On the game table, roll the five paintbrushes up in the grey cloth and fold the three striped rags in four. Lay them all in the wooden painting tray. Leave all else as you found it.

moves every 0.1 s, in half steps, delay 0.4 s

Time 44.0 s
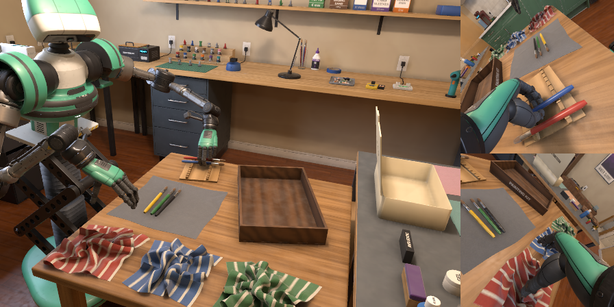C525 R425637460500600500600500500096t515488623i521606624m504606625r487607622l472604602e331632472 L482663579500600499510501600009t515465624i523441625m507441624r491460563l479461557e429598659

Lr500499498l500499498
hold
hold
L500486500r500498499
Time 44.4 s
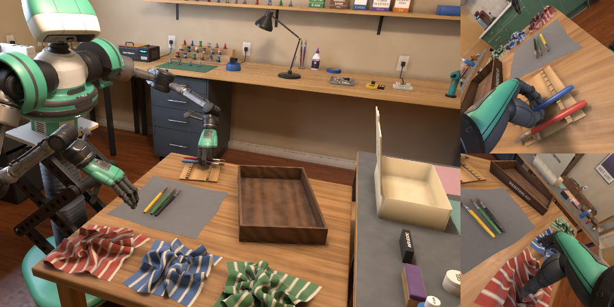C525 R425637460500600500600500500096t515488623i521606624m504606625r487607622l472604602e331632472 L482663579500600499510501600009t515465624i523441625m507441625r490460559l479460554e429598659

L500472500
L497458495501496498500
L491454487500492500500
L481464472500484500500
L471482458502474501500
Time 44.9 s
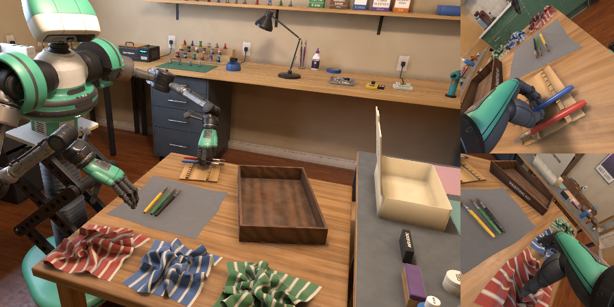C525 R425637460500600500600500500096t515488623i521606624m504606625r487607622l472604602e331632472 L482662580500600499510501600009t515465624i523441625m507441625r490459557l478459552e429598659

L463494450500470500500
L463498448500470500500e502496501
L463500448500468500500e506498495
L464500446500468500500e505504489
